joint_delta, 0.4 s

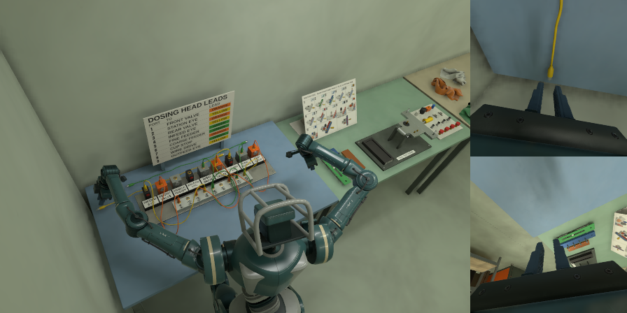R joints 129 52 -113 101 -85 111 -49, 440 -350 208, 1 -41 -91, 100 0 1, 20. L joints 99 57 -106 40 -104 85 -93, 500 671 70, -8 40 -91, -98 -22 -2, 21. Torso joints 309. Base. Camera -418 303 1451, 61 -18 -77, -21 -98 7

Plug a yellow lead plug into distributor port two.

L471488503461511473483500 B500500500
